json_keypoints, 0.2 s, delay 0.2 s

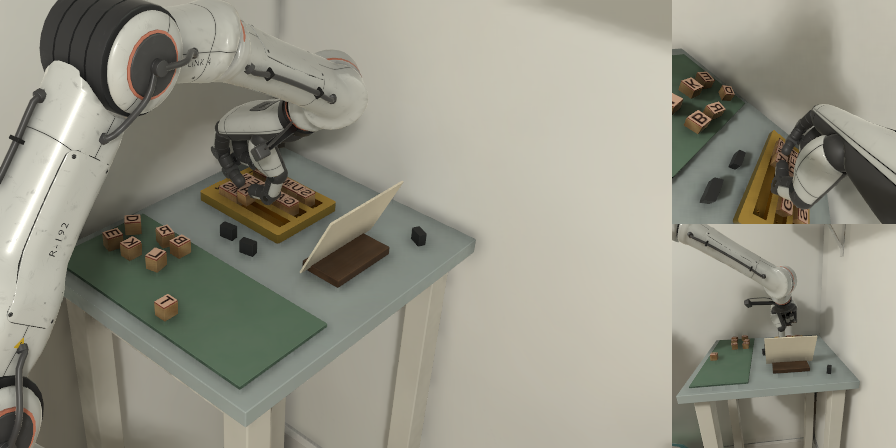R 704 126 40, 15 11 -98, 21 97 14, 4, tips 25 48 155, 25 83 157, 9 64 89, -14 60 80, -31 59 72. Camera -270 -539 769, 74 38 -55, 49 -87 6
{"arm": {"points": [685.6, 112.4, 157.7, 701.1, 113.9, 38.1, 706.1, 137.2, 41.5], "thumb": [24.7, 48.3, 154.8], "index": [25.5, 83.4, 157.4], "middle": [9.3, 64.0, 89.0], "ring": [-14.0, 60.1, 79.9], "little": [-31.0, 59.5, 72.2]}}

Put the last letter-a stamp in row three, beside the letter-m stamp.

{"arm": {"points": [683.9, 112.9, 152.5, 701.0, 115.5, 33.3, 705.1, 134.9, 36.0], "thumb": [25.4, 53.3, 152.4], "index": [26.4, 78.9, 155.0], "middle": [9.3, 64.0, 88.9], "ring": [-14.3, 60.5, 79.8], "little": [-30.3, 59.2, 72.8]}}
